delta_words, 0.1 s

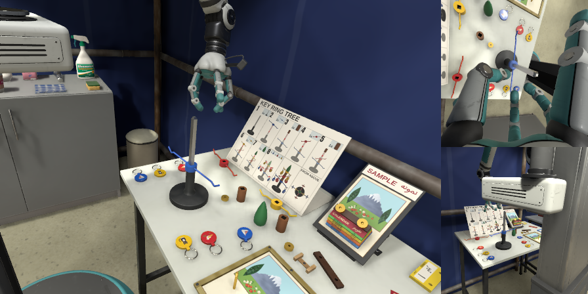R -10 242 719, -4 91 -42, -100 -2 7, 36, tips 0 -25 145, 112 -36 131, 16 22 145, -15 21 145, -109 -35 133. Base. Camera 1291, 5 45 89, 99 -11 0

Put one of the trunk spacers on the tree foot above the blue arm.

R right 29 down 32 away 28 tipaway 3 cw 13 tipright 3 open 4t500496502i501499499m501502501r499502501l496498496
